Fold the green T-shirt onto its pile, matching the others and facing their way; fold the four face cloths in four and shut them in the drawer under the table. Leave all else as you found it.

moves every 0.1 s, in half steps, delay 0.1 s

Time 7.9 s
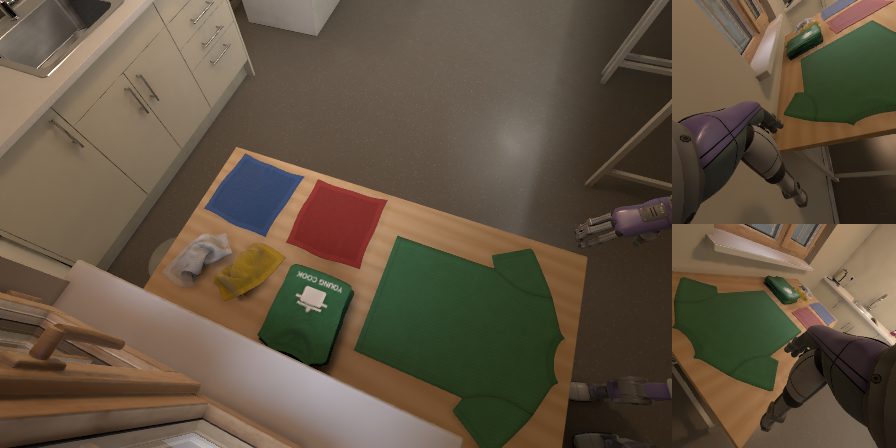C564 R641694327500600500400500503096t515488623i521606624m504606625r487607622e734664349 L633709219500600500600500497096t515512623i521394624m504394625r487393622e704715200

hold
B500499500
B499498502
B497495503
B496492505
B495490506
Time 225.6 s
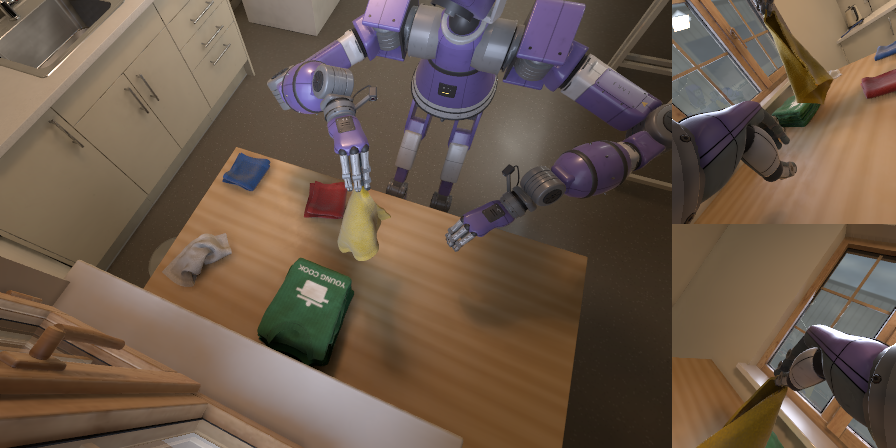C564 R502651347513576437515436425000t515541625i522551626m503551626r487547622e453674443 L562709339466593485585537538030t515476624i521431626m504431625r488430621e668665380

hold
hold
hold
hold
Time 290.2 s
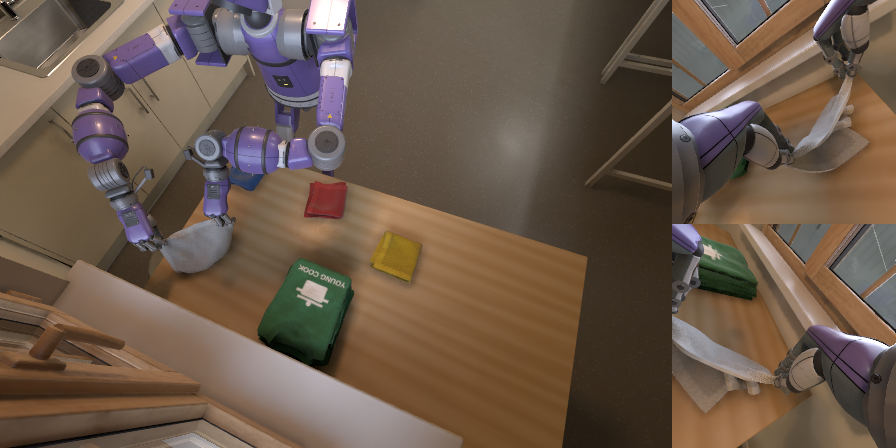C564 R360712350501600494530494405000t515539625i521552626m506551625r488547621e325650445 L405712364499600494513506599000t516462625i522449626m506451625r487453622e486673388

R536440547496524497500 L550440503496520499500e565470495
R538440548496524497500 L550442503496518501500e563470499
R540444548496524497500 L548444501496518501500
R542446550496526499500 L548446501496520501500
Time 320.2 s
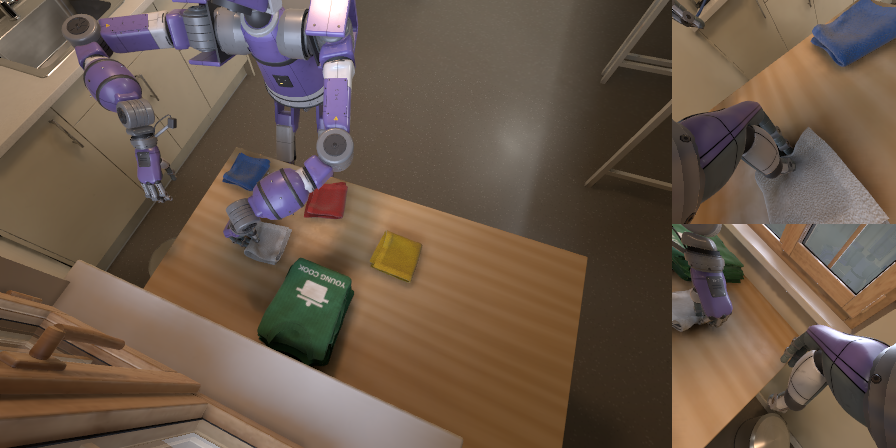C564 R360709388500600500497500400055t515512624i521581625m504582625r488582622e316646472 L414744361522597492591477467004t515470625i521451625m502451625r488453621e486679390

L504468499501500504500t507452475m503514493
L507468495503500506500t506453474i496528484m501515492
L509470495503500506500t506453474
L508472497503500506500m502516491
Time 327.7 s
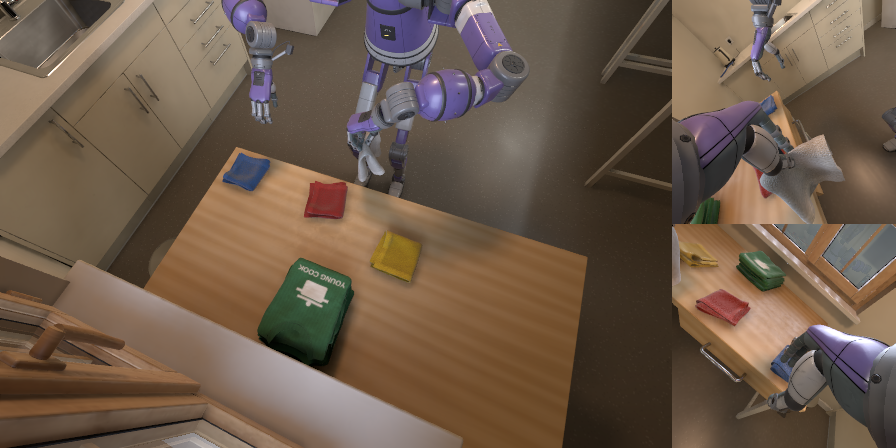C564 R432709456500600500477500403055t515512624i521581625m504582625r488582622e406645547 L504703416500600500594500467003t515468625i522449626m503451626r488453621e594666430

hold
hold
hold
hold
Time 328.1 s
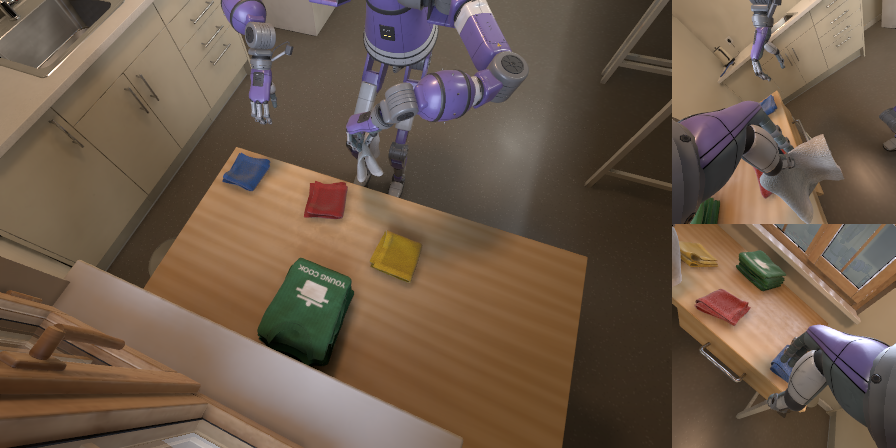C564 R431709456500600500477500403055t515512624i521581625m504582625r488582622e405645547 L504704416500600500594500467003t515468625i522449626m503451626r488453621e594666430

hold
hold
hold
hold
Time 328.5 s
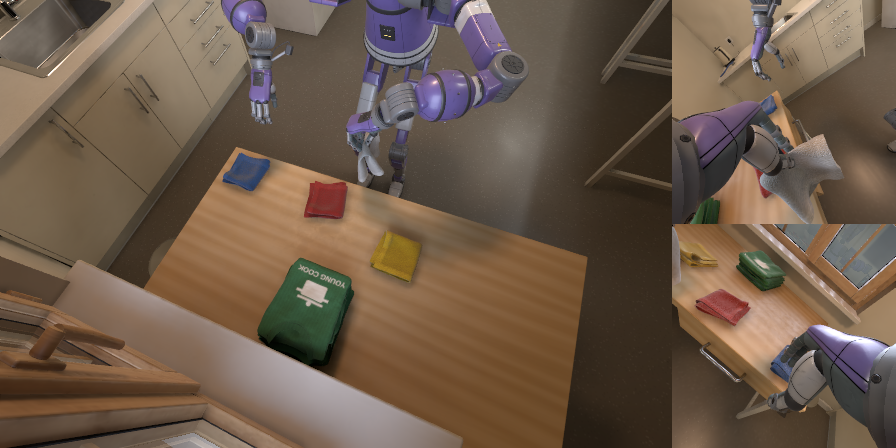C564 R431709456500600500477500403055t515512624i521581625m504582625r488582622e406645547 L504704416500600500594500467003t515468625i522449626m503451626r488453621e594666430

hold
hold
hold
hold
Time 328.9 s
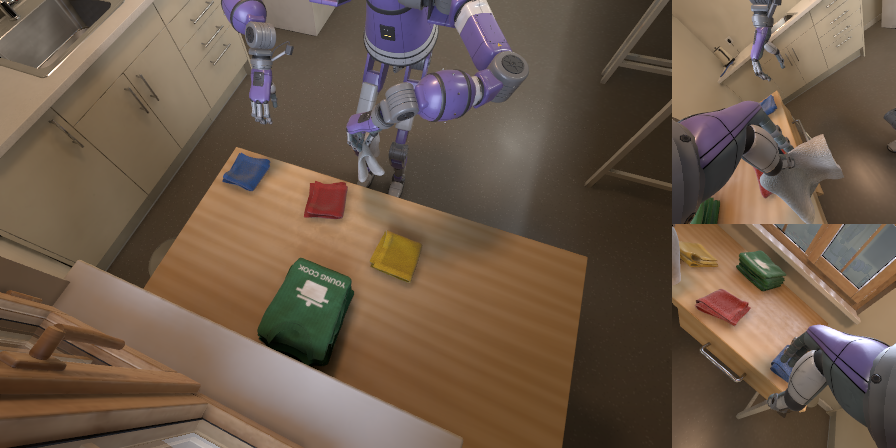C564 R431709456500600500477500403055t515512624i521581625m504582625r488582622e406645547 L504704416500600500594500467003t515468625i522449626m503451626r488453621e594666430

hold
hold
hold
hold
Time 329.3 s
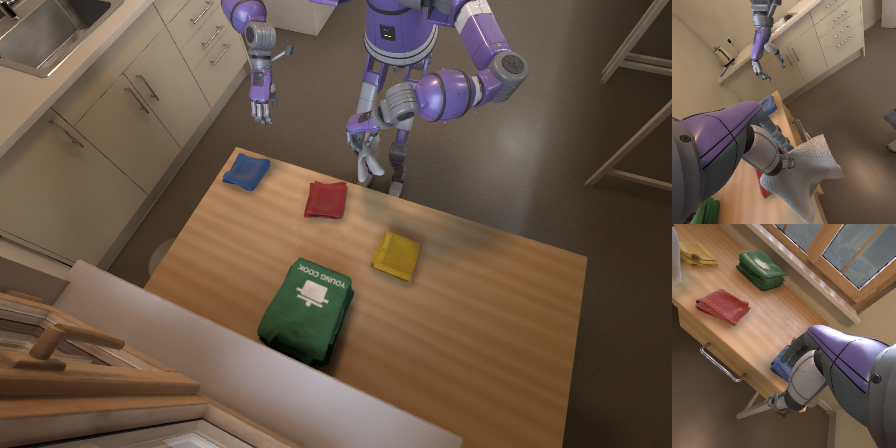C564 R431709456500600500477500403055t515512624i521581625m504582625r488582622e406645547 L504704416500600500594500467003t515468625i522449626m503451626r488453621e594666430

hold
hold
hold
R516522504488500502500t500507500i500494500m500495500r500494500
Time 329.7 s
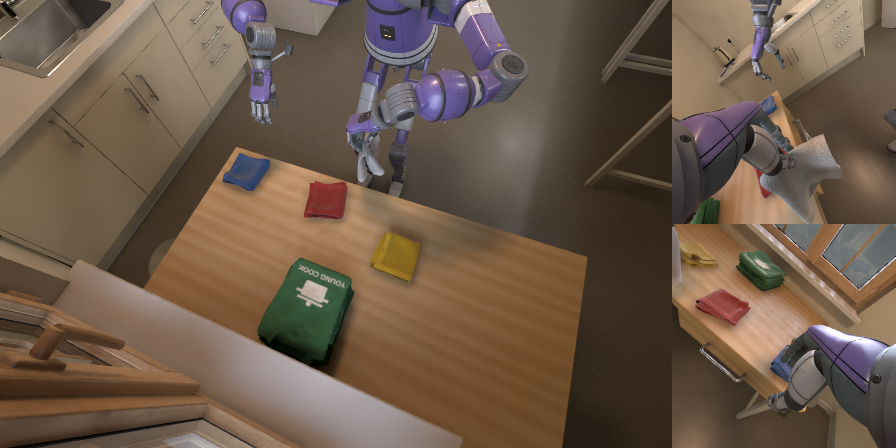C564 R431709456500600500477500403055t515512624i521581625m504582625r488582622e406645547 L504704416500600500594500467003t515468625i522449626m503451626r488453621e594666430

R531544510477500507500t500512500i500489500m500489500r500489500
R539552513473500508500i500489500m500489500r500489500
R539552511471500506500t500505500i500498500m500499500r500495500
R539552511471500506500t501519496i500491498m500496499r500497500
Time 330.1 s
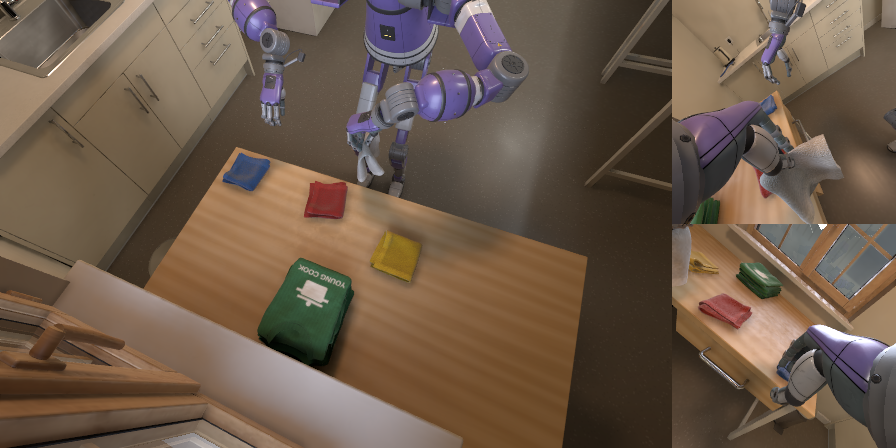C564 R438719458495598481477481405034t515523624i521571625m504572625r488571622e405652549 L504704416500600500594500467003t515468625i522449626m503451626r488453621e594666430

R539552511471502508500t500501500i500498500m500497500
R537550511471502508500t501509498i500492499m500495500
R537552509473500506500t499492502i500503501m500499501
R534556501473502508500
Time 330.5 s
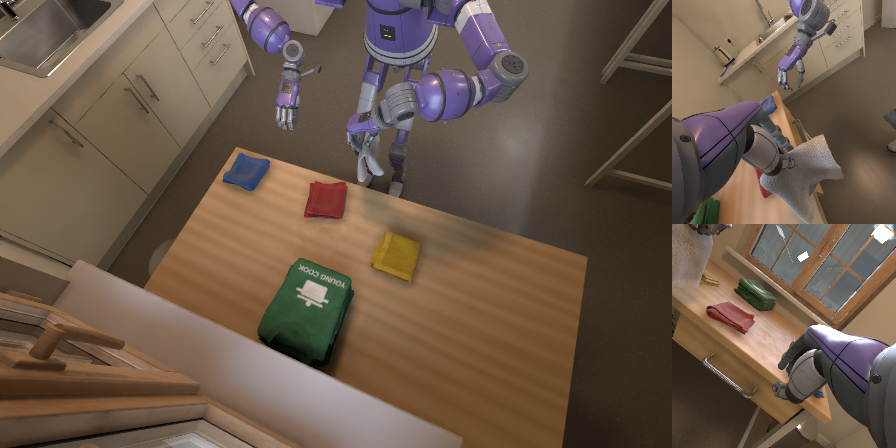C564 R446730459490592462477460411021t516531623i521565625m504569625r488570622e406662545 L504704416500600500594500467003t515468625i522449626m503451626r488453621e594666430

R532558490470508510500
R530558486470510510500
R530558486473510508500
R532560488473510508500
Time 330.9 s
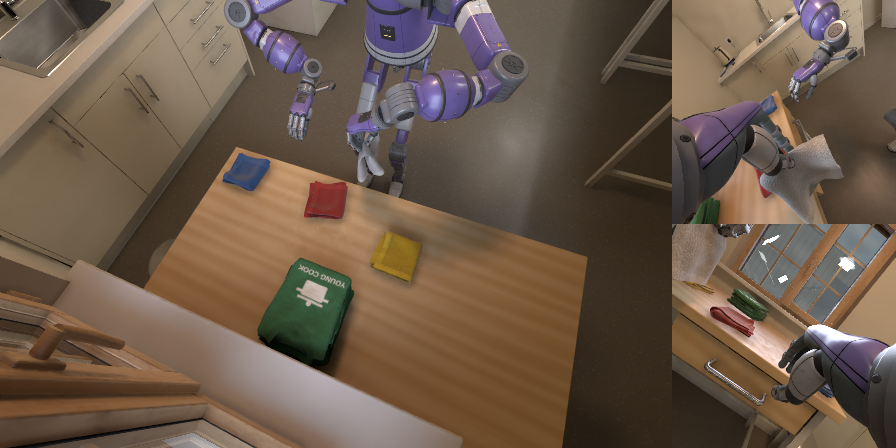C564 R452741457482582446476443422030t515525624i521569625m504569625r488570622e409674534 L504704416500600500594500467003t515468625i522449626m503451626r488453621e594666430

R530560486472510510500e550584446
R530562486472510510500e557586455
R528560486474510511500e562586478
R519550478481506507500e552568487
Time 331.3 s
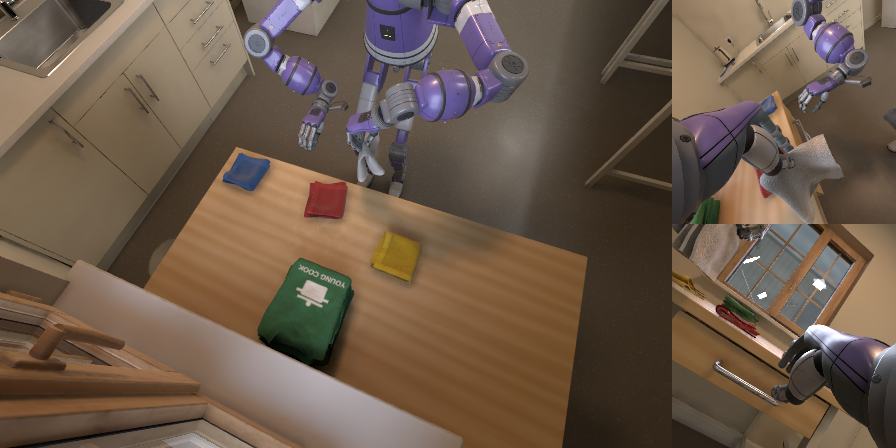C564 R459755453471566431475425439030t515524625i521569625m504569625r488570622e423698523 L504704416500600500594500467003t515468625i522449626m503451626r488453621e594666430

R508540471485504504500e543544482
R503538466489502505500
R503534466491502505500
R503522480
